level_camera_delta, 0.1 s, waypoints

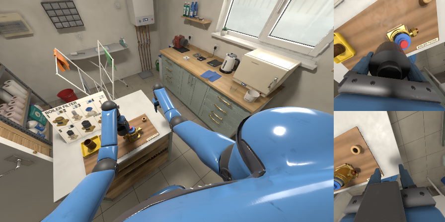R -61 703 614, 0 100 0, 92 0 39, 52. L -322 684 418, 0 100 -1, 100 0 -5, 86. Base. Camera 874, 0 76 65, 100 0 0

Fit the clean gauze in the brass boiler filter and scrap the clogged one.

R500500500500501500500 L537499533501511500490 B500500500
